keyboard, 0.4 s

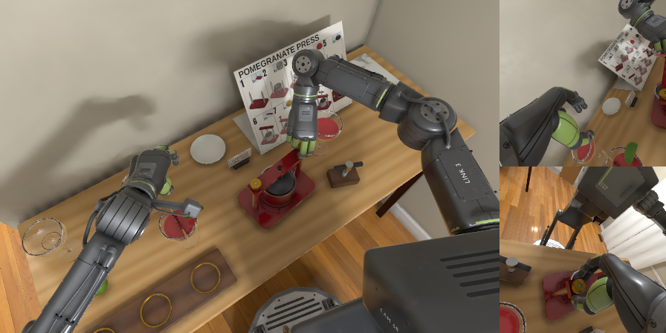R 135 721 482, -4 100 0, -4 0 -100, 39, tips 15 20 125, 24 74 126, 6 73 125, -10 40 66, -21 40 59. L -191 608 330, 0 95 31, -1 31 -95, 44, tips 15 -18 124, 24 -77 125, 7 -76 125, -10 -41 66, -21 -40 59. Base. Camera 915, -2 87 50, 100 2 0

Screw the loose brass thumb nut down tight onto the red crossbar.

R> f1 q6 L> d1
